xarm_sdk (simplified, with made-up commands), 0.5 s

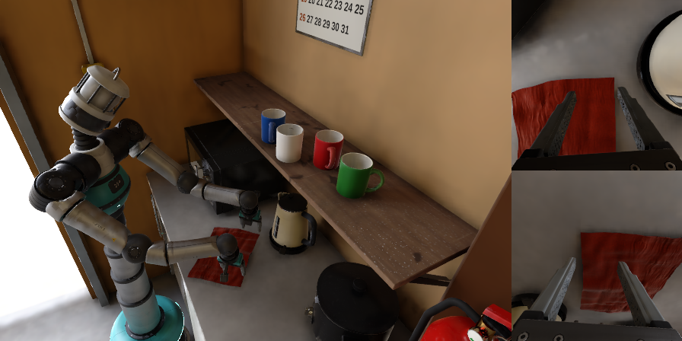R 496 9 69, -3 31 -95, -100 -4 2, 62. L 489 246 64, -6 32 -95, 100 3 -5, 61. Camera 790 -709 1055, -23 79 -57, 96 29 0
right.set_servo_cartesian([495.5, 8.5, 69.0, 178.5, 18.0, -88.4])
right.set_gripper_position(654)
left.set_servo_cartesian([488.8, 245.8, 64.3, -176.9, -18.6, 90.9])
left.set_gripper_position(649)

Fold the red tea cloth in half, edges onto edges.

right.set_servo_cartesian([495.9, 8.3, 52.1, 178.6, 17.9, -88.5])
left.set_servo_cartesian([488.8, 246.7, 47.6, -177.0, -18.6, 90.8])
